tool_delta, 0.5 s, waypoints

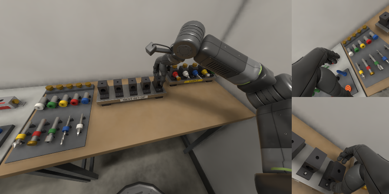R 83 274 396, 0 100 0, -24 0 97, 56, tips 14 11 125, 24 82 126, 6 82 126, -10 40 66, -22 39 60. L -378 150 79, 0 100 0, 25 0 -97, 96, tips 15 12 123, 20 -106 124, 4 -96 125, -13 -102 122, -28 -103 103. Base. Head -15 31. Camera 362, 5 72 69, 100 -7 0

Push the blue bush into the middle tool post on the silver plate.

R500500500500500500499t500499500i500500500m500500500r500500500l500500500 L500500500500500500476i496500500m503554452r503563448l506564457 B500500500
